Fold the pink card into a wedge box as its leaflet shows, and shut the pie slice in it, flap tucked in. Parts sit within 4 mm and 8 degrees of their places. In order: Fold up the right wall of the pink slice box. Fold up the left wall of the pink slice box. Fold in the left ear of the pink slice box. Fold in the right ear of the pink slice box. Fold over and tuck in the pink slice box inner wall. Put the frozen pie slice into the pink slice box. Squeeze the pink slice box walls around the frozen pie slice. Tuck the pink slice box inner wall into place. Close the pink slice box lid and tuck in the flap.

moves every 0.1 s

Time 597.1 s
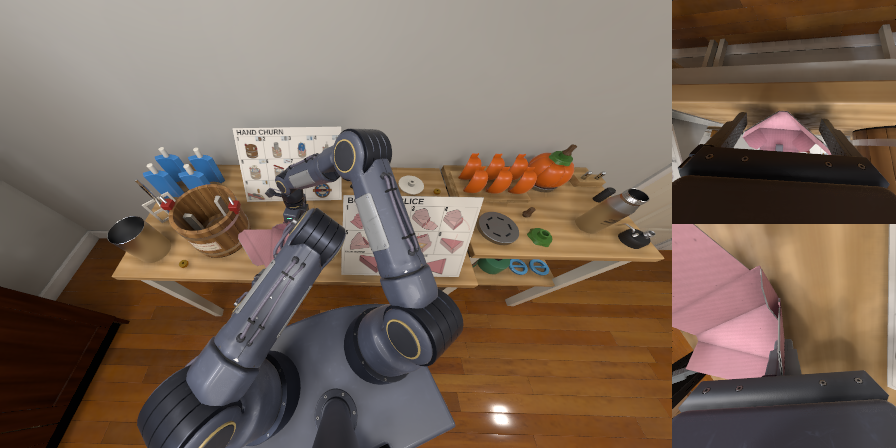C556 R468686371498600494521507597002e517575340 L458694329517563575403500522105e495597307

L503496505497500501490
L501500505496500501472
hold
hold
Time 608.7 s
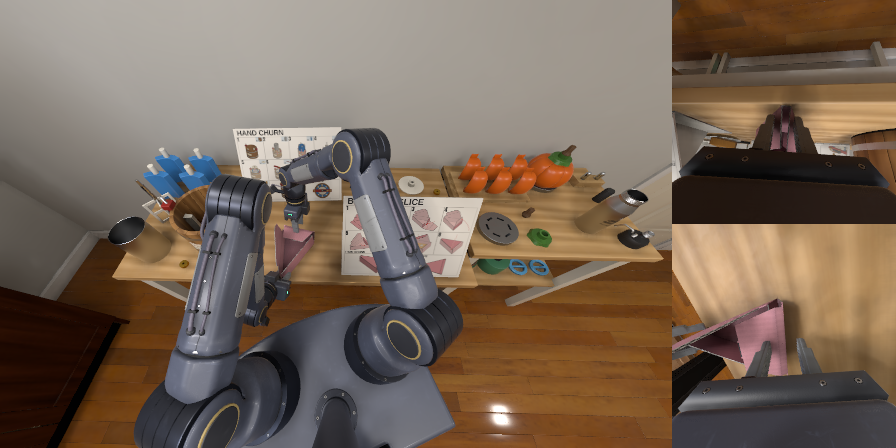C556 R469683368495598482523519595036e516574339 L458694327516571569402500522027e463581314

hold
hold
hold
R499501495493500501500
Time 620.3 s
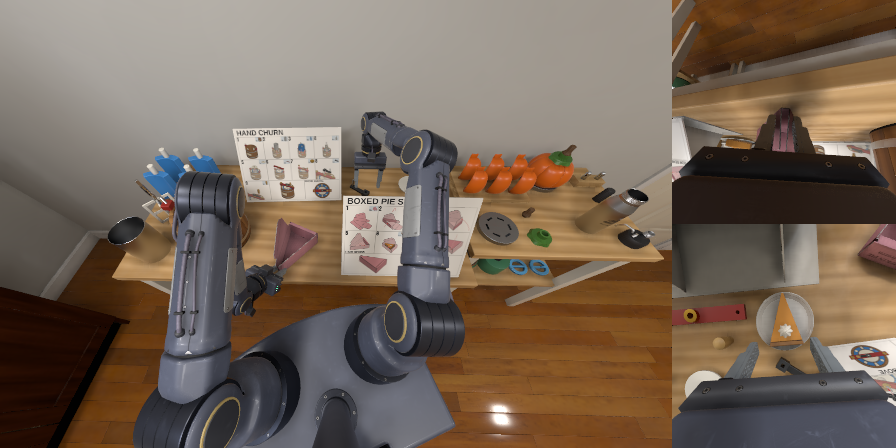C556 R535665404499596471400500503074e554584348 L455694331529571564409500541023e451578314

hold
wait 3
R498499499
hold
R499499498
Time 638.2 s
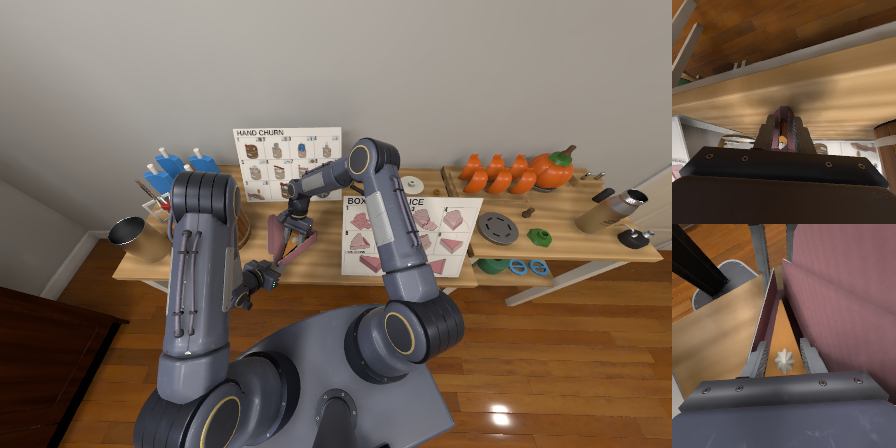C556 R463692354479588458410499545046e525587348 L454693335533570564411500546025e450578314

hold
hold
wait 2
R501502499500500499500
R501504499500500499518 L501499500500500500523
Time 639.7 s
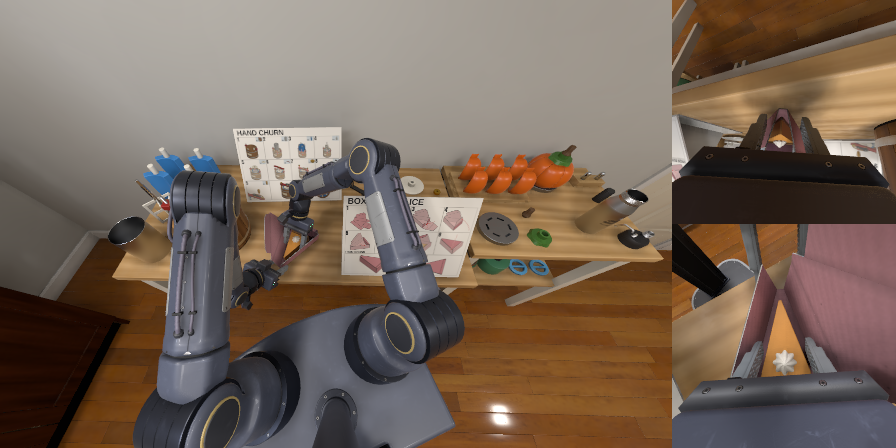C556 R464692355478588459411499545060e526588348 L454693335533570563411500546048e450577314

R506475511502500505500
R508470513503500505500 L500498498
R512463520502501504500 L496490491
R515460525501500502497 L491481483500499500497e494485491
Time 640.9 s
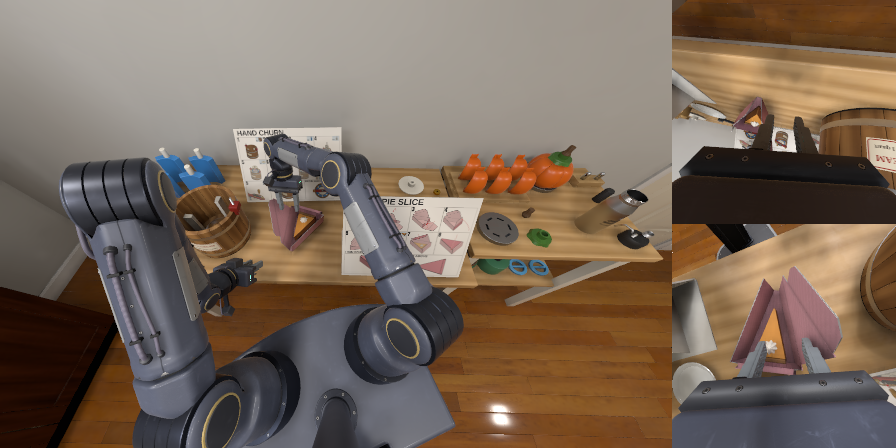C556 R460671381506595468403513519051e510592345 L437677332524572565403517517028e436559300

R483502503506493492497 L489485526
L496494509e502495494
R501500500501500499497
L502499499500500500500
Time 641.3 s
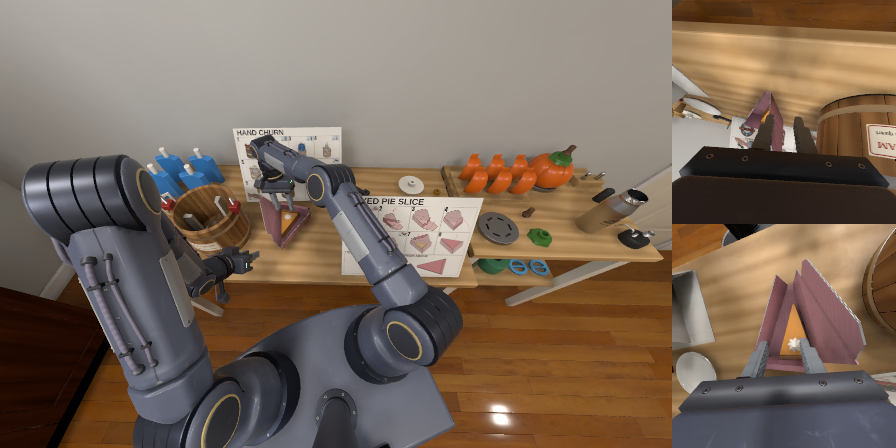C556 R457671381513595472403518516045e502598342 L435674337524573564403517516028e436554294

R501498499500500500497 L501499499
hold
R501500499500500501497
hold
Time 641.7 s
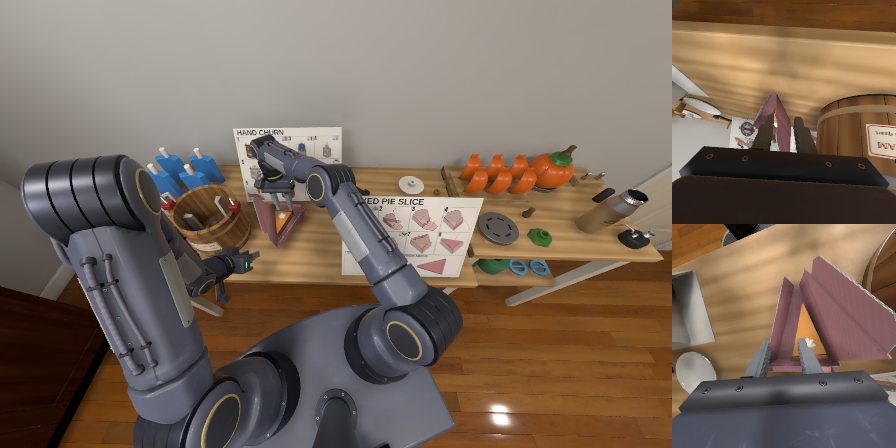C556 R457671381512595472403517516039e502598342 L435674337524573564403517516028e436554294

R501499499500500500497
hold
R501499499500500500497
hold
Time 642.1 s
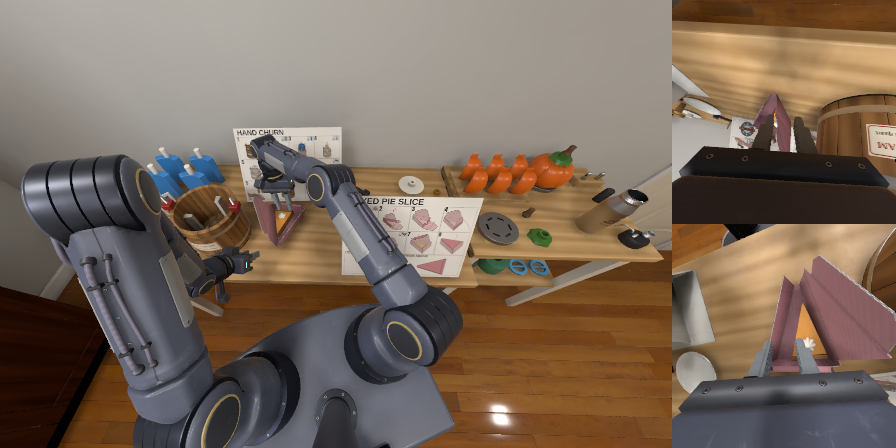C556 R457671381513595472403517516033e502598342 L435674337524573564403517516028e436554294

hold
hold
R502499498
hold
R501499499500500500497
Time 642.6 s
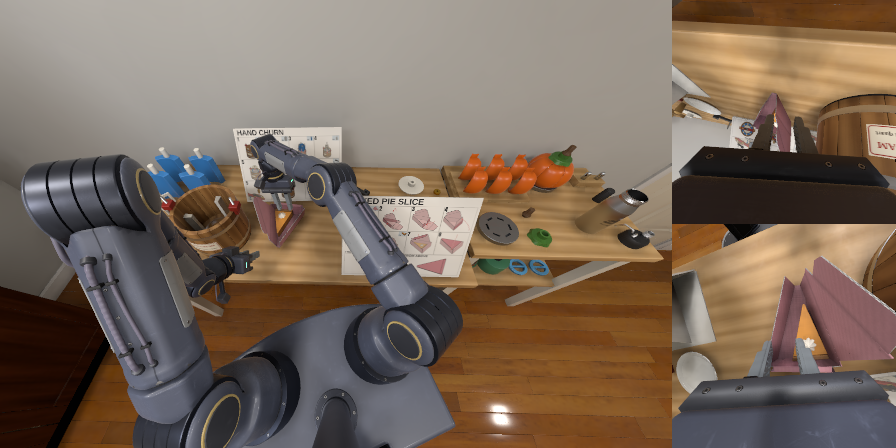C556 R457671381512595472403517516033e502597342 L435674337524573564403517516028e436554294

hold
hold
hold
hold
hold
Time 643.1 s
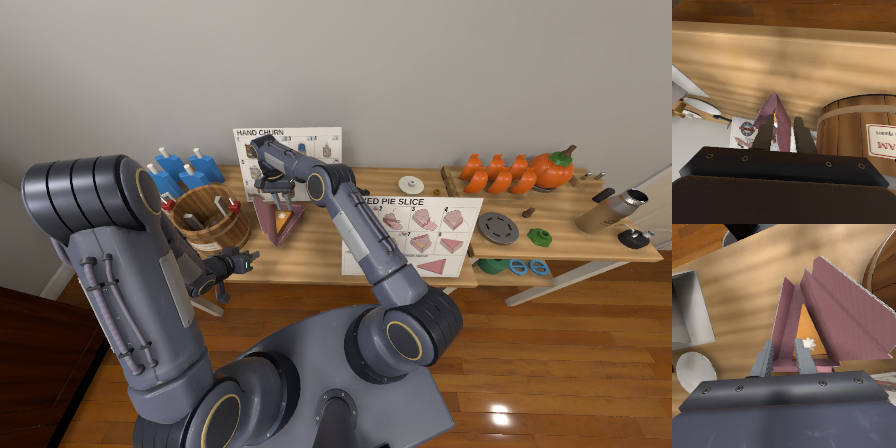C556 R457671381513595471403518516030e502598342 L435674337524573564403517516028e436554294

R502500495500497503512 L508507507503499503508
R502502490499493506531 L516514515506499505522
R503503487498490510500 L525522523508499508500
R503504485497488512540 L527525527510499509527e550540534
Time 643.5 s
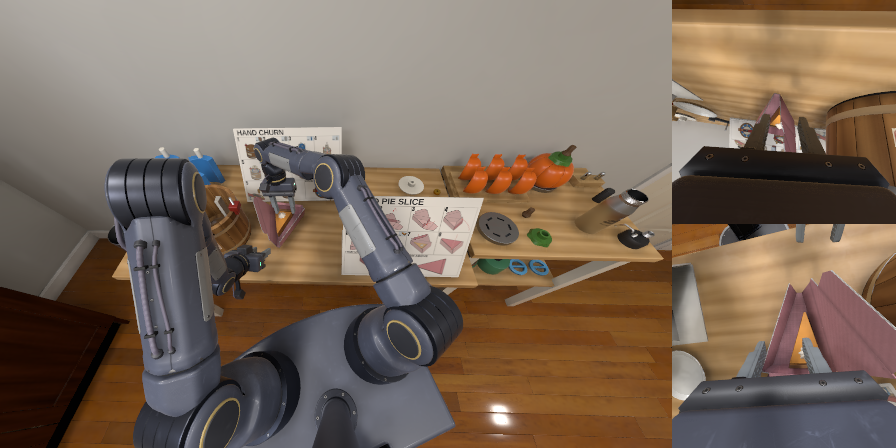C556 R458672378506595471400508505059e507592343 L442681344517569570402508516047e445561303

R503503483497486512527 L524525526509500508500e547540529
R503505482496486512524 L518523524507500506500e533534520
R501510481495489510500 L510518521e517524513
R500518482493491507500e510513509 L506516518e507518509
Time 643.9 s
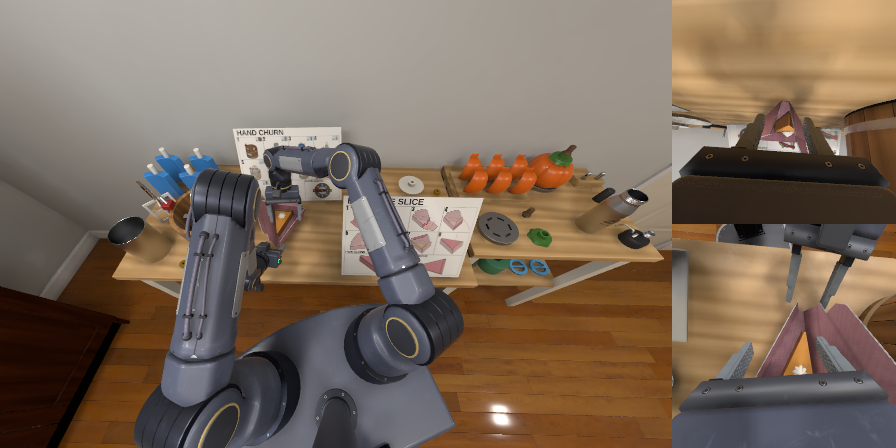C556 R458676370497594465401492487090e515588345 L448690354512564576401500516055e460576312

R499522484493494503500 L502512514
R500523487493498500500 L501510510
R500520490 L501504505
R502519492498500500500
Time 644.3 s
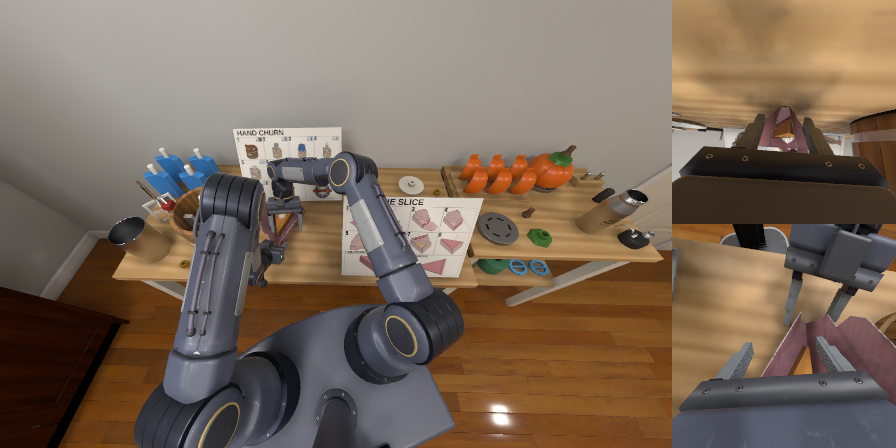C556 R458685366497591458402490484090e515595347 L449694358512564576401500516055e460580314

R502517493499500500500
R502517494
R502514496
R502510497
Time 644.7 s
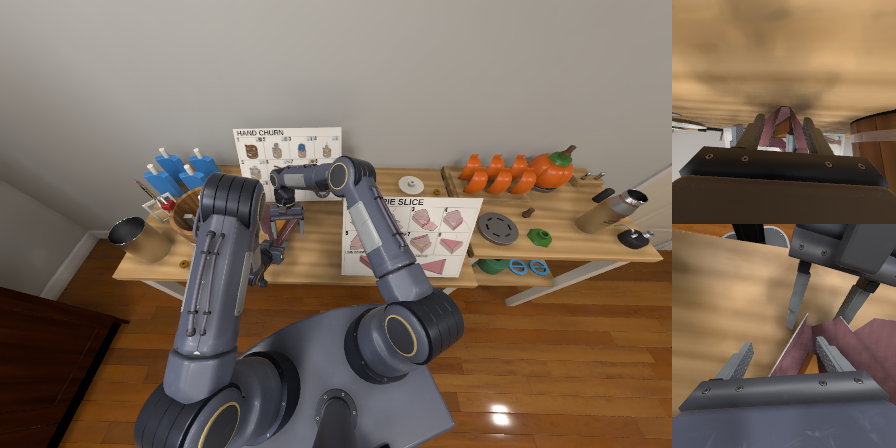C556 R459692364497590457402489484090e514599348 L449694358512564575401500516055e460580314

R501505498
hold
hold
R501499499 L500499499500500500487
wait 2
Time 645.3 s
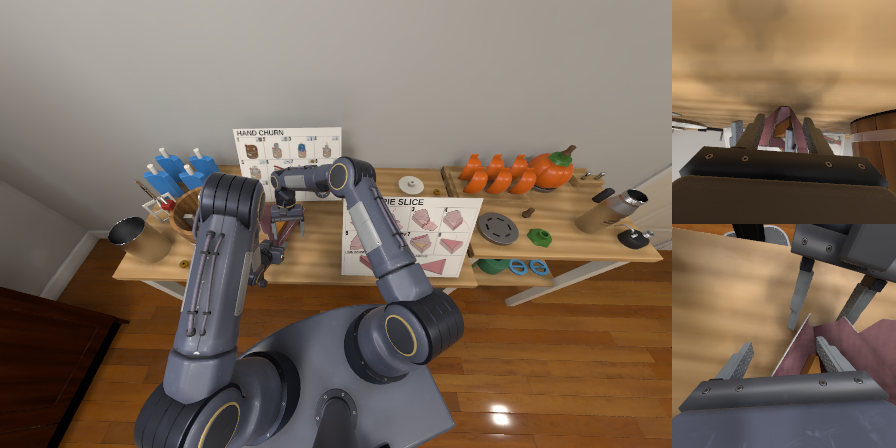C556 R459693364497590457402489484090e514599348 L449693358512564575401500516055e460579314

hold
hold
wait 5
R499500499
hold
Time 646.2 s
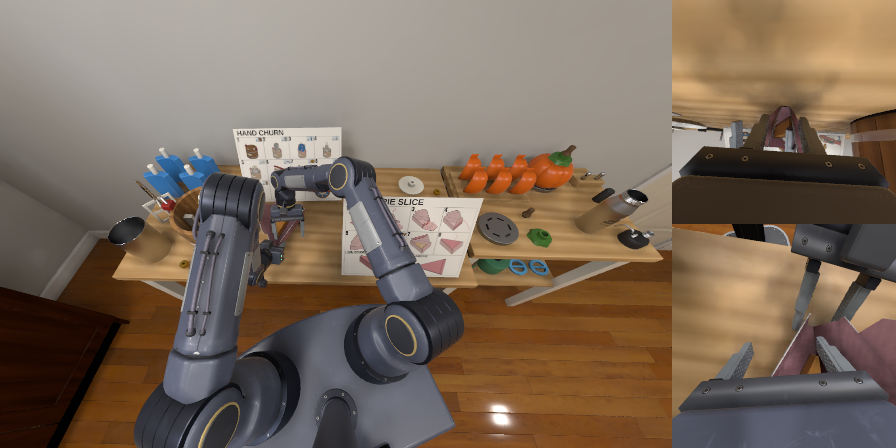C556 R459693364497590457402489484090e514600348 L449693358512564575401500516042e460579314

hold
hold
R499497501
R499495502
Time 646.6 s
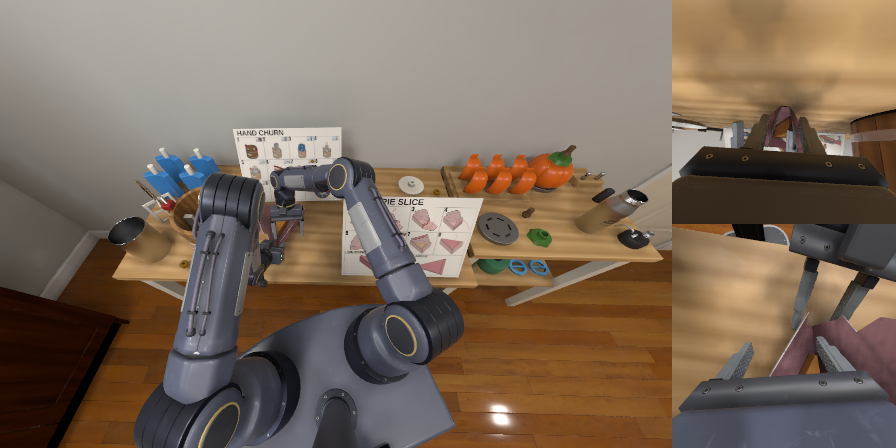C556 R458693364497590457402489484090e514600348 L449693358512565575401500516042e460580314

R498496505
R498497507
R498499509
R499500510
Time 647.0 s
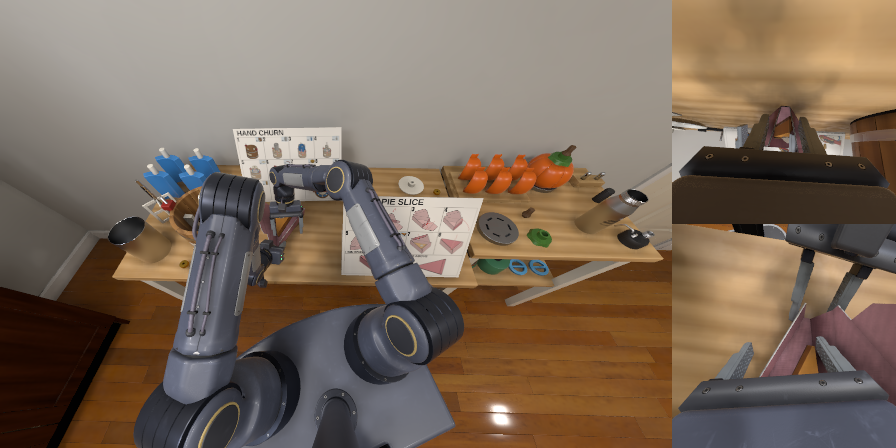C556 R458692368497590457402489484090e513602348 L449693358512565575401500516042e460579314

R501501507
R503501503
R506502500
R508502498
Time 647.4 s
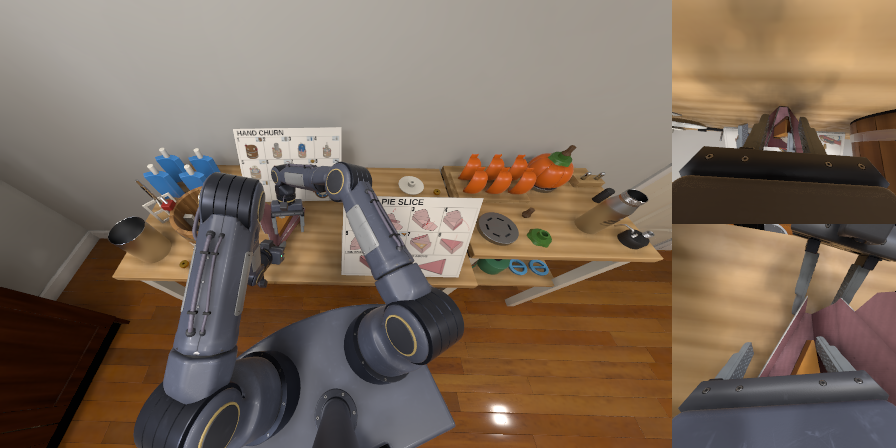C556 R459693369497590457402489484090e512603348 L449693358512564575401500516042e460579314

R509501497
R508499497
R506499497
hold
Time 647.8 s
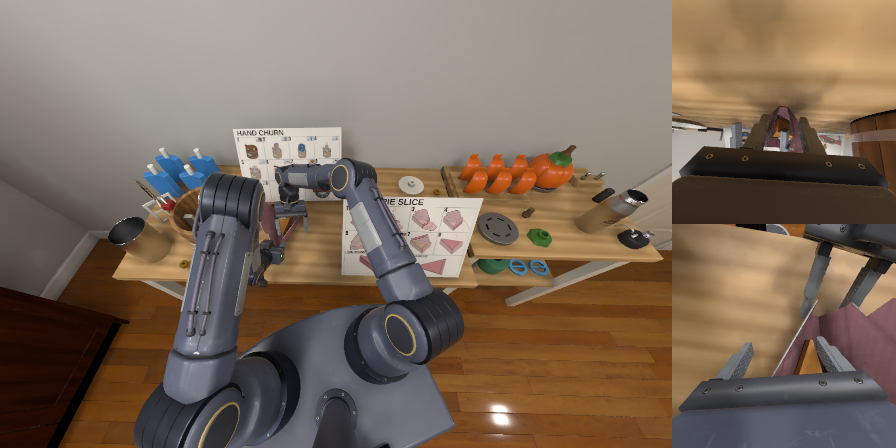C556 R462693368497590457402489484090e515601349 L449694358512565575401500516042e460580314

hold
R501499499
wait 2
R499497499
R497494498
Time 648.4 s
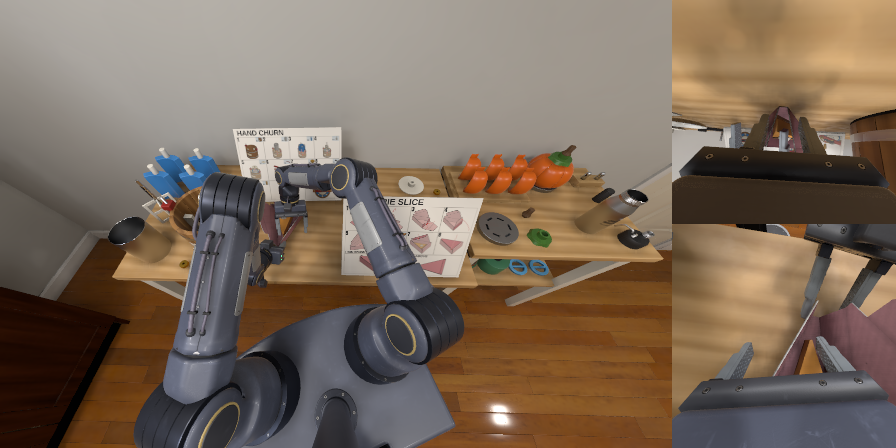C556 R462693368497590457402489484090e515601349 L449694358512565575401500516042e460580314

R496484500504500501500
R496476502507500501496
R496470505510501501500
R493471507512503500483
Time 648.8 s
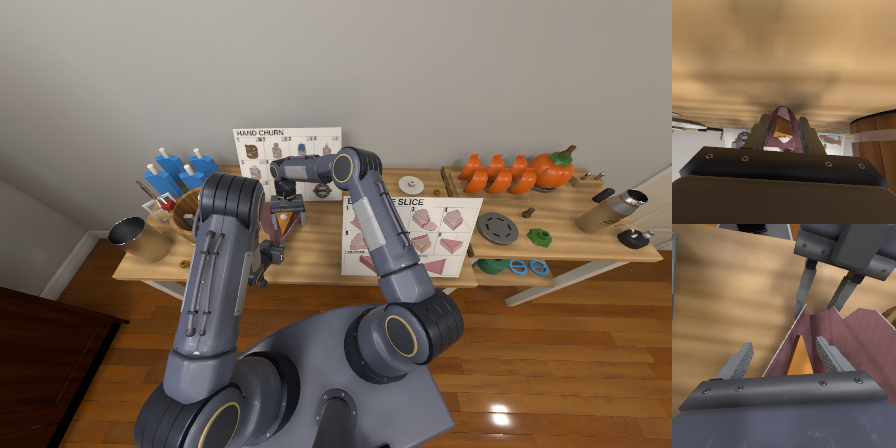C556 R460683370496594467402490484090e516592347 L449693358512564575401500516042e460579314

R489478512513504497500
R485486517513506495473
R482496523513507495500 L500500500
R482502526512507497500
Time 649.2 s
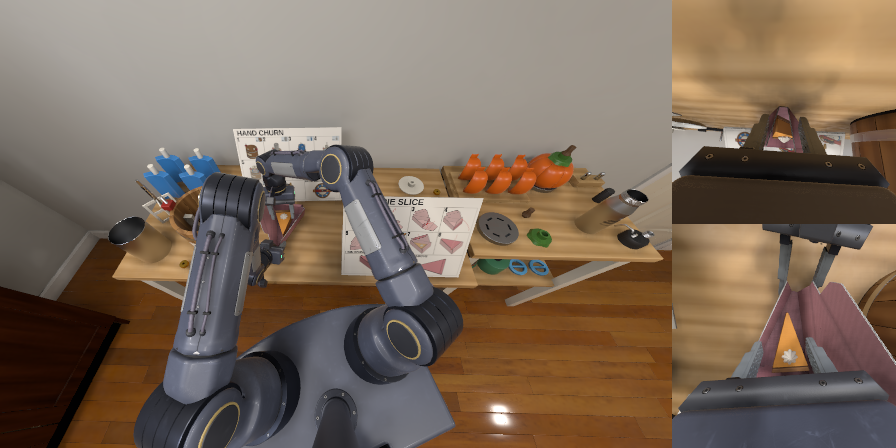C556 R453679378500599485400499492061e510586342 L449694358512564575401500516042e460580314

R489504517507504498500
R497501506
R500500500501500500500
R501499499
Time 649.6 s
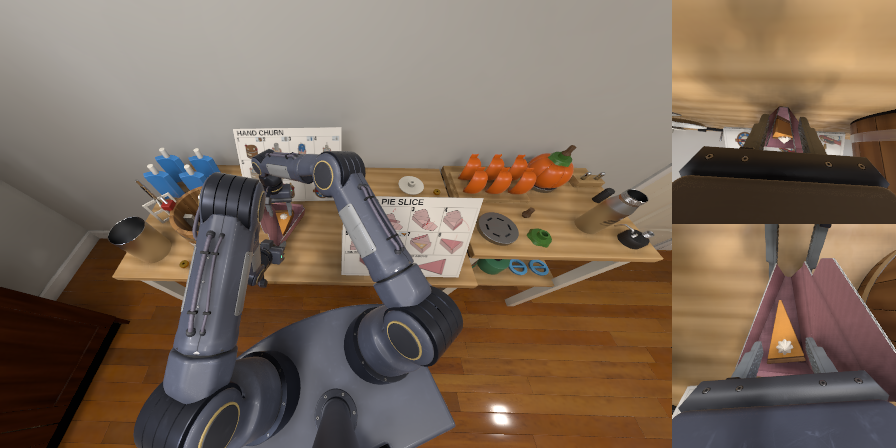C556 R451680381500599489400500494061e506589341 L449694358512564575401500516042e460580314

R501500499500500500496
R501505501499500500500
R501512503497499500500
R501516503496499500500
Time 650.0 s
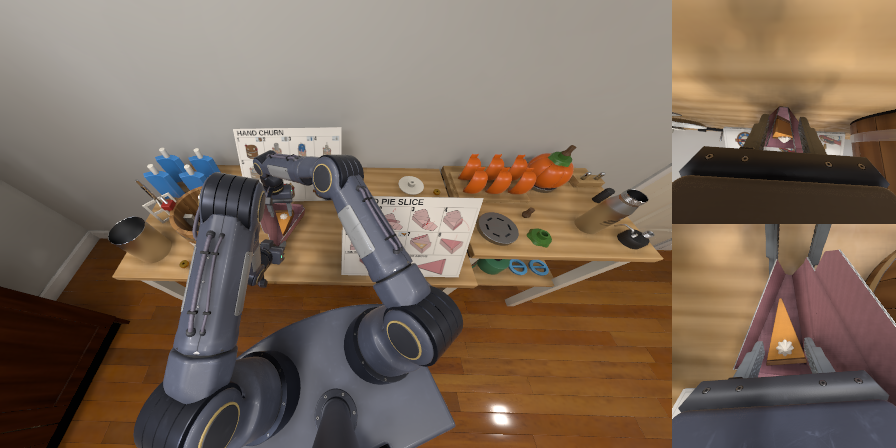C556 R452683382501599487400500494057e506592342 L449694358512565575401500516042e460580314

R500517502
R499515500499500500500
R500514498
R501512498
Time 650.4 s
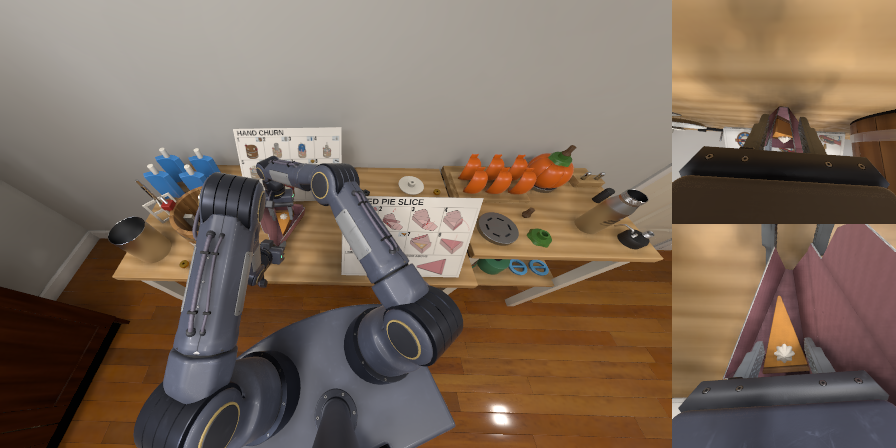C556 R452689382501599485400500493057e504599343 L449694358512564575401500516042e460580314

R501509498
R501506499
R501505499
hold
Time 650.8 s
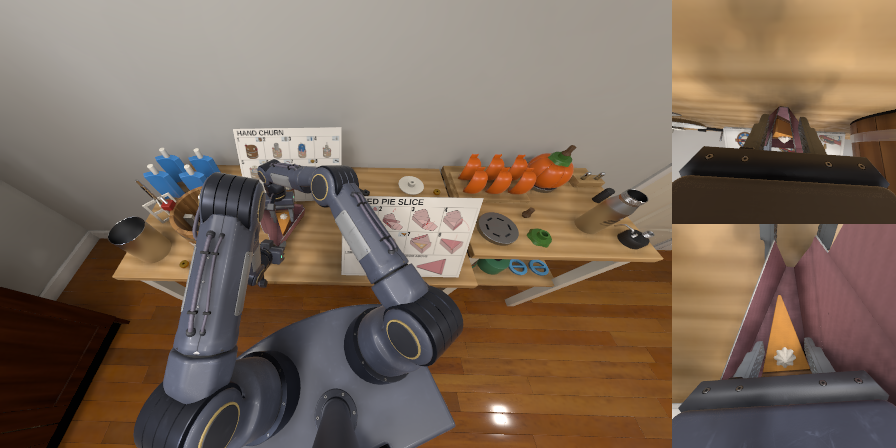C556 R452692382501599485400500493057e504601343 L449694358512564575401500516042e460580314

R501501499
hold
hold
R500499499500500500497
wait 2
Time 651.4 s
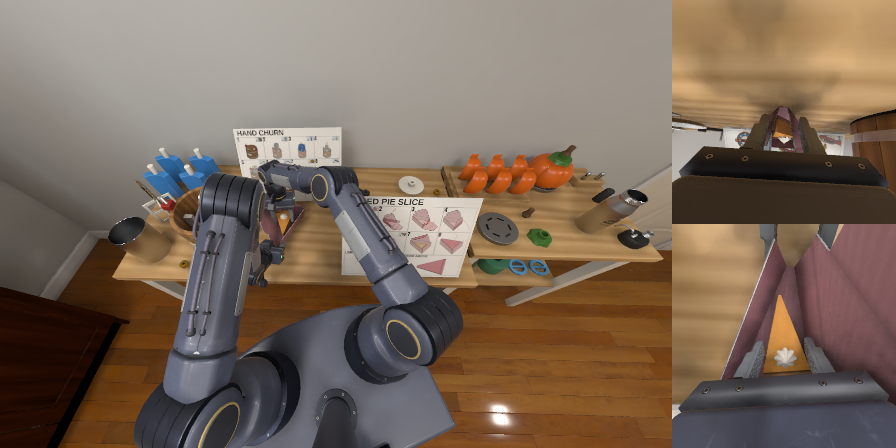C556 R452693382501599485400500493057e504601343 L449694358512565575401500516042e460580314

hold
R501499499500500500497
hold
R501499499500500500497
hold
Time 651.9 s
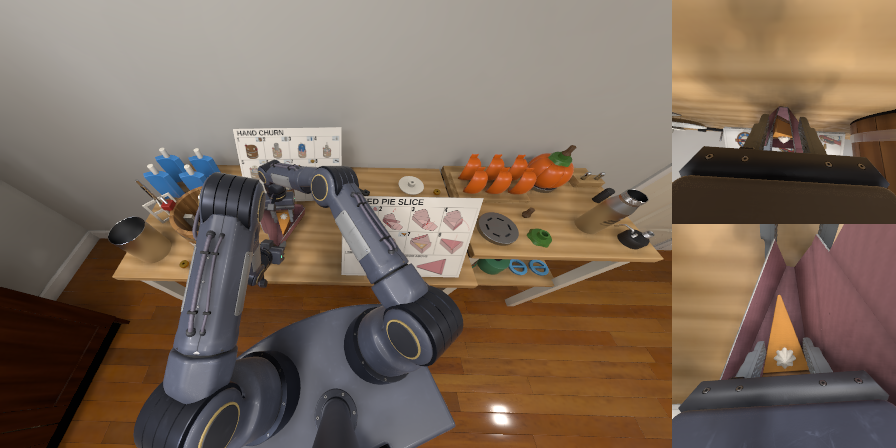C556 R452693382501599484400500493053e504601343 L449694358512565575401500516042e460580314

R500499499500500500497
hold
R500499499500500500497
hold
R501497499500500500497
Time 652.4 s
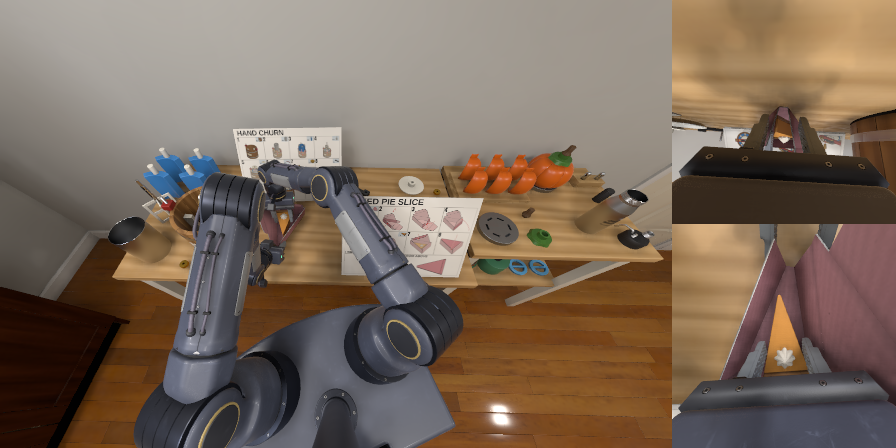C556 R452693382501599484400500493051e504601343 L449694358512564575401500516042e460580314

R501495499500501500500
R502495497500506500497e505497502
R503497494500511500500
R503498494500514500497
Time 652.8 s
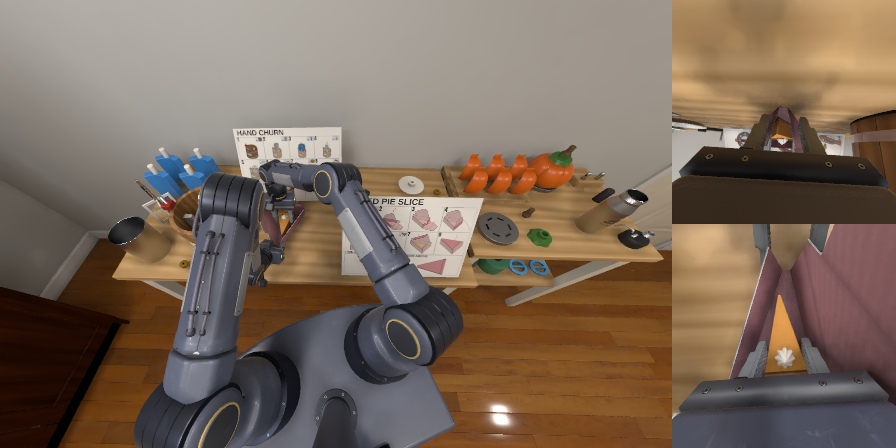C556 R453691381499599484400500504049e506599344 L449693358512564575401500516042e460579314

R503498494500514500500
R502499495500509500497
R501498498
R500498499500500500497
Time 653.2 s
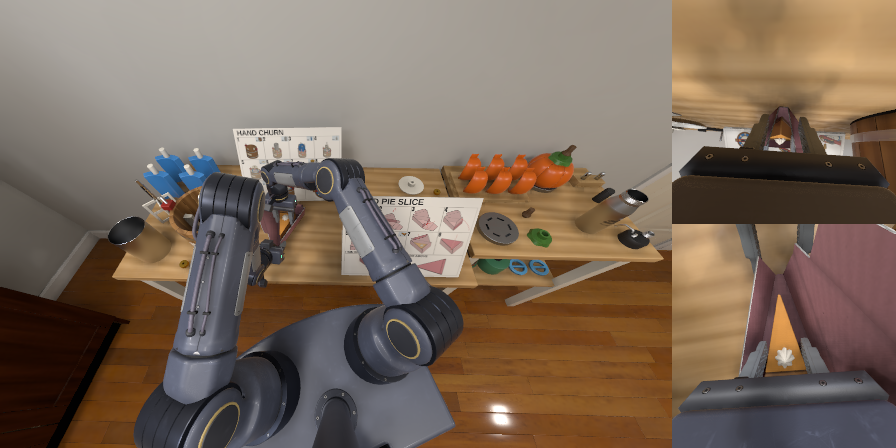C556 R453691380498599484401500515047e507596344 L449693358512564575401500516042e460579314

R500499499
R500500499500500500497
R500502499
R500503499501500500512
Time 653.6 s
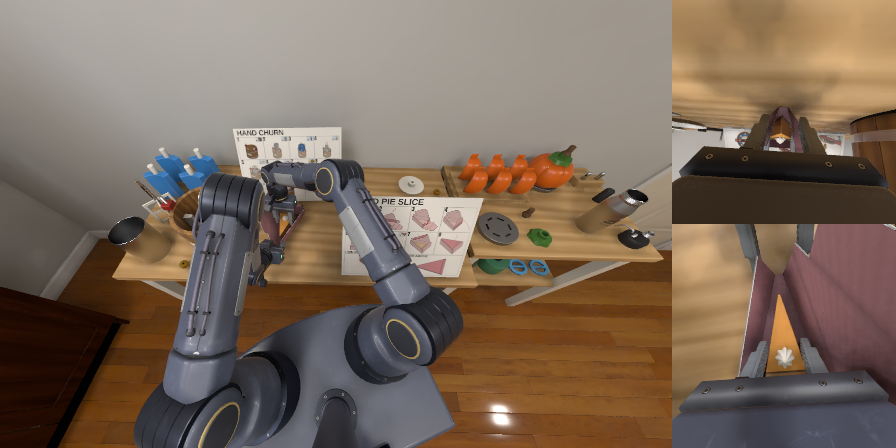C556 R453692380498599484401500515046e507597344 L449693358512565575401500516042e460579314

R500502500
R500500500
hold
hold
